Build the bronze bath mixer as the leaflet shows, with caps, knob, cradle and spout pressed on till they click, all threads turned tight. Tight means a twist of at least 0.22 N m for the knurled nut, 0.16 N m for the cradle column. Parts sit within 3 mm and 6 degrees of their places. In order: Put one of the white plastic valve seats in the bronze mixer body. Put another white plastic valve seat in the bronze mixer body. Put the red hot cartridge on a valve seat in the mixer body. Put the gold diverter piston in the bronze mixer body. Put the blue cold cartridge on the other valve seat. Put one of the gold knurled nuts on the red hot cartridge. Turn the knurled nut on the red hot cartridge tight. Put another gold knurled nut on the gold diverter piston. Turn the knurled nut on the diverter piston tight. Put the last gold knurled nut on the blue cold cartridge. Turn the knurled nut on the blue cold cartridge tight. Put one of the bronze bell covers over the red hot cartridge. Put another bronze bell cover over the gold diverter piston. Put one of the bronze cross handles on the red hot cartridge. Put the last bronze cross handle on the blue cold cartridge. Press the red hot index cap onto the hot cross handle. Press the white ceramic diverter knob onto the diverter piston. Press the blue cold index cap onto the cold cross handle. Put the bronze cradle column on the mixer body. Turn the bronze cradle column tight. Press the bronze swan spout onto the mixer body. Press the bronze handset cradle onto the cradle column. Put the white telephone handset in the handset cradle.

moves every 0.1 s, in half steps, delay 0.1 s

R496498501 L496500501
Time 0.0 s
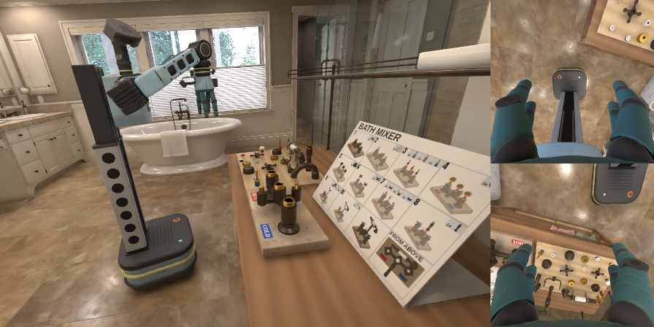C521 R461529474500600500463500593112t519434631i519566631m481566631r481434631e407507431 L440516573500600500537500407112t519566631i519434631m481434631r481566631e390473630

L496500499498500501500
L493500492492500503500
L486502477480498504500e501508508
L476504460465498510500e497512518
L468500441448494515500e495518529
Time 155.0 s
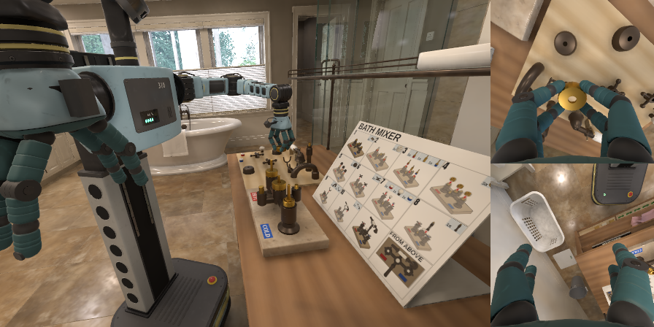C521 R453529304500600500530500596112t519434631i519566631m481566631r481434631e384507304 L534569470500600501427499568019t519518630i519482630m481482630r481518630e487506529

L496478391498412499500
L497480394498412499500
L497480396498412499500
L496480398499412498500e544492423
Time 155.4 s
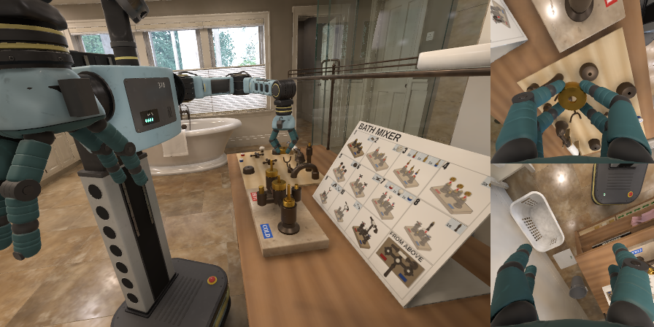C521 R453529304500600500530500596112t519434631i519566631m481566631r481434631e384507304 L534566451500600501403500522019t519518630i519482630m481482630r481518630e496506517

L496480398499412498500e539490415
L494480397499412498500e533488416
L493482397498412499500e531494409
L491482396498412499500e525496405
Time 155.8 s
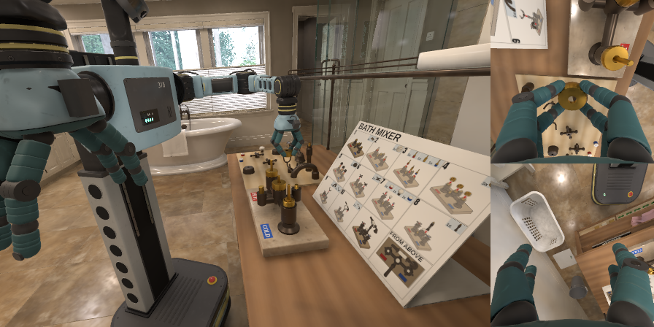C521 R453529304500600500530500596112t519434631i519566631m481566631r481434631e384507304 L533562433500600501405500470019t519518630i519482630m481482630r481518630e503504502

L488480391499412498500e520494404
Re502500499 L484480388499412498500e513492398
L482482383499412498500e506492392
L479482378499412498500e498494384
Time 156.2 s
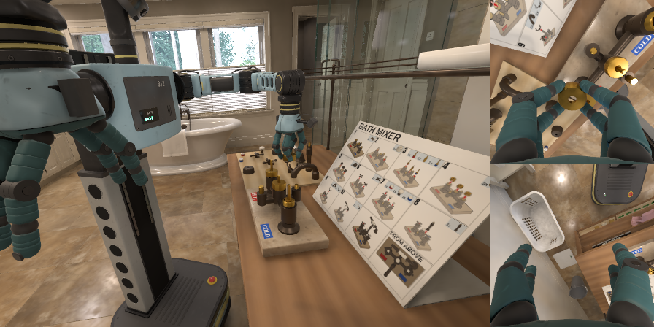C521 R453529304500600500530500596112t519434631i519566631m481566631r481434631e384507304 L531559413500600501433501426019t519518630i519482630m481482630r481518630e505503485

L475482369499414498500e488490368
L471488362499420498500
L469494361499436498500
L468498371499454498500
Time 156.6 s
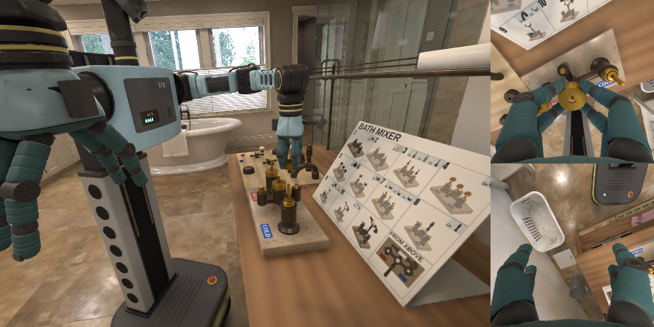C521 R453529304500600500530500596112t519434631i519566631m481566631r481434631e384507304 L527557389500600502474502403019t519518630i519482630m481482630r481518630e502502461

L475502400499474498500
L481504433
L490504466
hold
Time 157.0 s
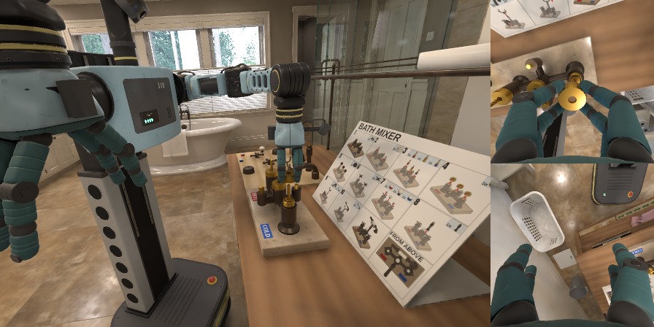C521 R453529304500600500530500596112t519434631i519566631m481566631r481434631e384507304 L523558374500600502486502401019t519518630i519482630m481482630r481518630e494503445

hold
hold
L499498504498500499500
hold
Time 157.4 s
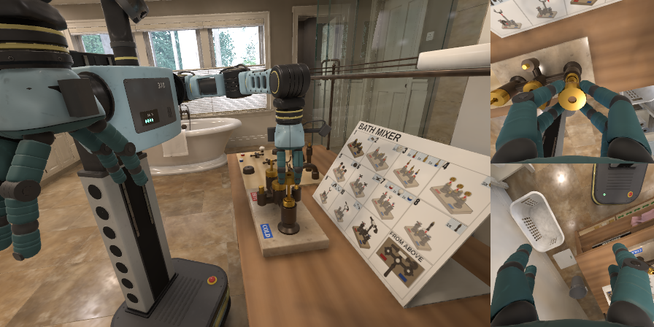C521 R453529304500600500530500596112t519434631i519566631m481566631r481434631e384507304 L523558374501600501486501401019t519518630i519482630m481482630r481518630e494503445

hold
hold
Li501516494m501514495r501484494
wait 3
Li501516494m501514495r501484494
L498498506i501516494m501514495r501484494
Li501516494m501514495r501484494
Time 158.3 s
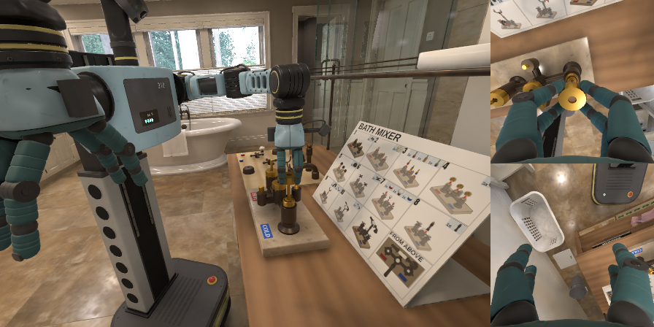C521 R453529304500600500530500596112t519434631i519566631m481566631r481434631e384507304 L524558374501600501486501401019t519518630i519482630m481482630r481518630e494503445

Li501516494m501514495r501484494
Lt499492498i501516494m501514495r501484494
Li501516494m501514495r501484494
Li501515494m501514495r501484494
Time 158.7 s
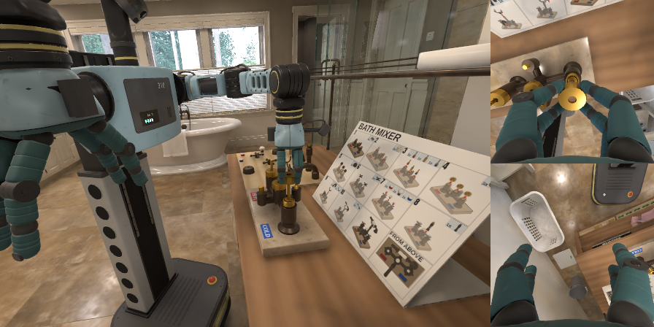C521 R453529304500600500530500596112t519434631i519566631m481566631r481434631e384507304 L524558374501600501486501401019t519518630i519483630m481482630r481518630e494503446

L497500503i501515494m501514495r501484494
L497506503i501515494m501514495r501484494
L497512503498500501500i501515494m501514495r501484494
L497518503498496501500t500491497i501515494m501514495r501484494
L497520503498494501500i501515494m501514495r501484494
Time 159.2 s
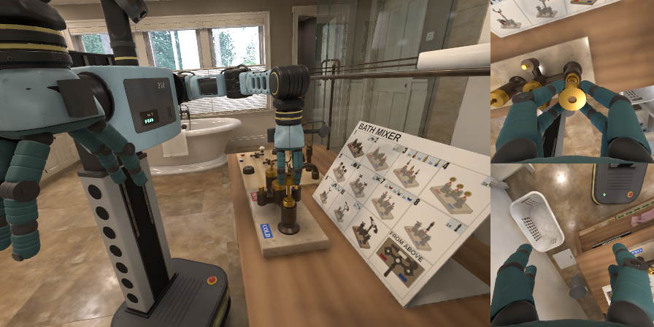C521 R453529304500600500530500596112t519434631i519566631m481566631r481434631e384507304 L523559374500600500486500401019t518518630i519483630m481482630r481518630e495504446

L497528503500490500500i501515494m501514495r501484494
L497534503500488500500i501515494m501514495r501484494
L499542504500484500500i501515494m501514495r501484494
L499546504500484500500i501515494m501514495r501484494
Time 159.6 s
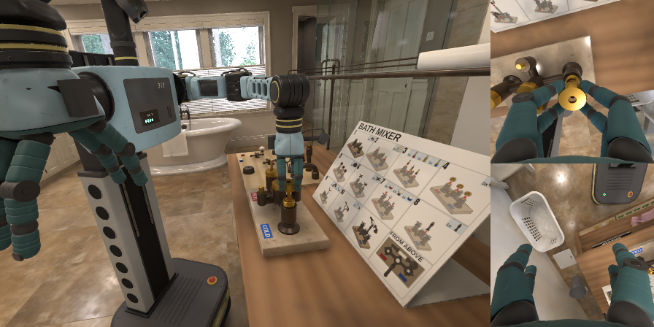C521 R453529304500600500530500596112t519434631i519566631m481566631r481434631e384507304 L523565374500600500492500400019t519518630i519483630m481482630r481518630e495507446

L499546504500484500500i501515494m501514495r501484494
L497542503498486499500i501515494m501514495r501484494e498514493
L497528503498490499500i502515494m502514495r502484494e498508493
Li502515494m502514495r502484494
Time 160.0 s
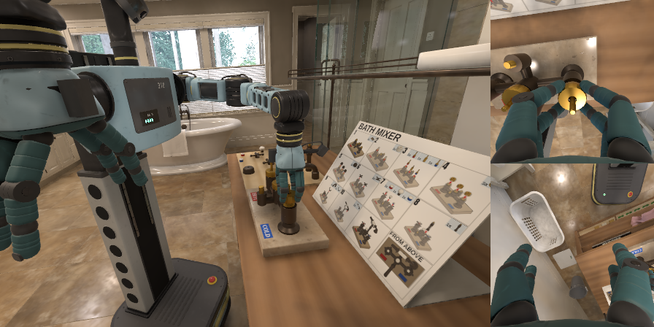C521 R453529304500600500530500596112t519434631i519566631m481566631r481434631e384507304 L523573374500600500501500400019t519518630i519483630m481482630r481518630e494510446

Lt499491497i502515494m502514495r502485494
Li502515494m502514495r502485494
Li502515494m502513495r502485494
L497500503500508500500i502515494m502513495r502485494
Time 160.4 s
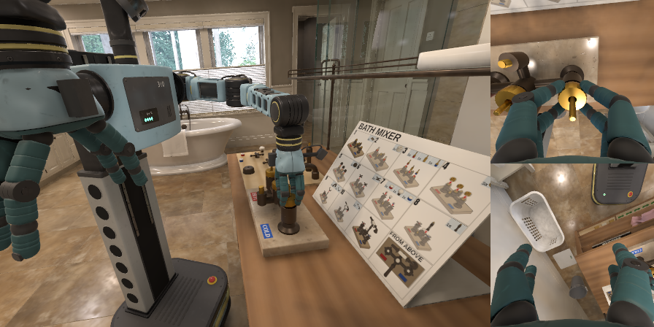C521 R453529304500600500529500596112t519434631i519566631m481566631r481434631e384506304 L523573374500600499502499400019t519518630i519483630m481483630r481518630e494510446

L499500504500548500500i502515494m502513495r502485494
L499500504500596500500i502515494m502513495r502485494
L499502504500632500500i502515494m502513495r502485494
L499502504500646500500i502515494m502513495r502485494
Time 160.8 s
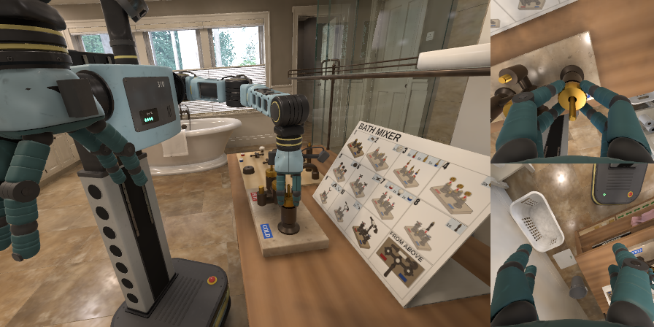C521 R453529304500600500530500596112t519434631i519566631m481566631r481434631e384506304 L523573374500600500459499409019t519518630i519483630m481483630r481518630e494511445

L499502504500648500500i502515494m502513495r502485494e497498495
L499500504500648500500i502515494m502513495r502485494
L497500503500648500500i502515494m502513495r502485494
L497500503500648500500i502515494m502513495r502485494
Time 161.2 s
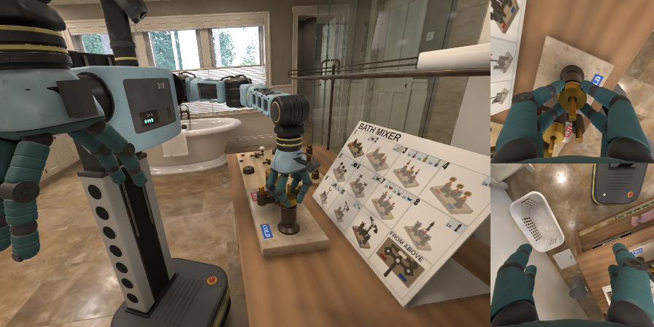C521 R453529304500600500530500596112t519434631i519566631m481566631r481434631e384507304 L523573374500600500404500473019t519518630i519482630m481483630r481518630e494510445

L497502503500650500500i502515494m502513495r502485494
L497502503500650500500i502515494m502513495r502485494e496500493
L497500503500650500500i502515494m502513495r502485494
L498500501500648500500i502516494m502514495r502485494
